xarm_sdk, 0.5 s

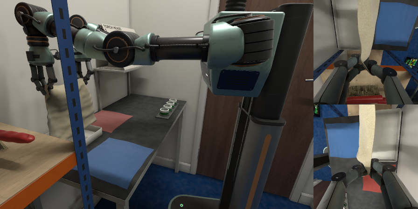R 647 -11 1046, -7 17 -98, 98 -19 -10, 0, tips 0 -5 144, 12 1 146, -12 0 147. L 687 163 1047, -2 4 -100, -98 21 3, 0, tips 0 1 145, 12 -5 147, -12 -1 145. Base. Camera 234 691 1216, 11 -93 -34, -99 -13 3
right.set_servo_cartesian([646.5, -10.6, 1046.0, -174.1, -9.1, 78.1])
right.set_gripper_position(0)
right.move_thumb(0.0, -4.8, 144.0)
right.move_index(11.5, 1.3, 146.5)
right.move_middle(-11.5, -0.1, 146.8)
left.set_servo_cartesian([687.1, 163.1, 1047.2, 178.2, 2.1, -102.3])
left.set_gripper_position(0)
left.move_thumb(0.0, 0.6, 144.8)
left.move_index(11.5, -4.7, 147.2)
left.move_middle(-11.5, -0.8, 145.1)
base.move(0.0, 0.0, 0.0)

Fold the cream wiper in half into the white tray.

right.set_servo_cartesian([650.3, -9.3, 1043.3, -173.9, -8.9, 78.1])
right.move_thumb(0.0, 21.5, 126.8)
right.move_index(11.5, -21.9, 131.7)
right.move_middle(-11.5, -23.1, 132.3)
left.set_servo_cartesian([690.8, 165.5, 1044.1, 178.0, 2.0, -102.3])
left.move_thumb(0.0, -26.9, 125.2)
left.move_index(11.5, 19.9, 133.1)
left.move_middle(-11.5, 19.9, 133.0)
base.move(0.3, 0.0, 0.0)
